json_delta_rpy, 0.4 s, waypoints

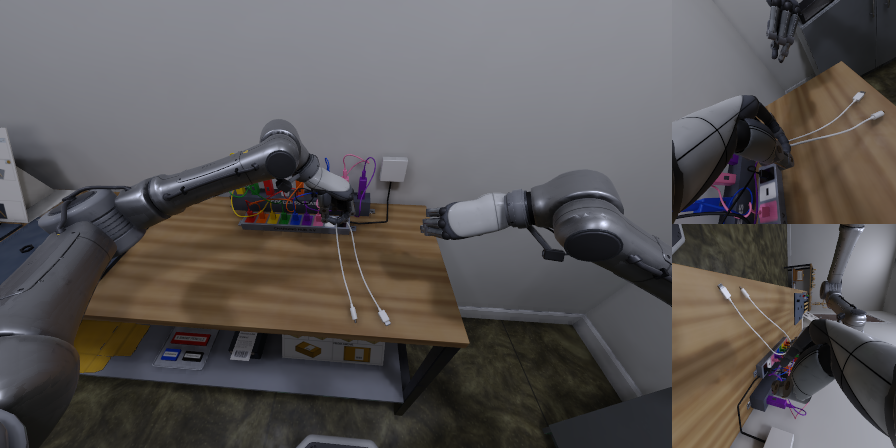R 549 -182 186, 70 25 -67, -34 94 0, 14, tips 15 29 134, 16 72 136, 7 47 80, -11 43 71. L 596 40 142, 0 0 -100, -17 98 0, 0, tips 19 -47 123, 20 -58 124, 7 -48 69, -11 -45 62. Base. Head 4 42. Camera 138 5 554, 74 6 -67, 7 -100 0

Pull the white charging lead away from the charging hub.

{"right": {"position": {"x": -0.3, "y": -0.9, "z": 0.2}, "grip": 0.14, "thumb": {"thumb_x": -0.1, "thumb_y": 0.1, "thumb_z": 0.0}, "index": {"index_x": 0.0, "index_y": 0.4, "index_z": -0.3}, "middle": {"middle_x": -0.1, "middle_y": 0.1, "middle_z": 0.3}, "ring": {"ring_x": 0.0, "ring_y": 0.0, "ring_z": 0.1}}, "left": {"position": {"x": -4.0, "y": -0.3, "z": 10.0}, "thumb": {"thumb_x": 0.9, "thumb_y": -7.6, "thumb_z": -2.9}, "index": {"index_x": 0.9, "index_y": 6.2, "index_z": -2.9}, "middle": {"middle_x": 0.0, "middle_y": 0.0, "middle_z": -0.1}, "ring": {"ring_x": 0.0, "ring_y": 0.5, "ring_z": 0.7}}, "base": {"forward": 0.1, "left": 0.2, "turn_left": 0.0}, "head": {"pan": -0.1, "tilt": 0.0}}
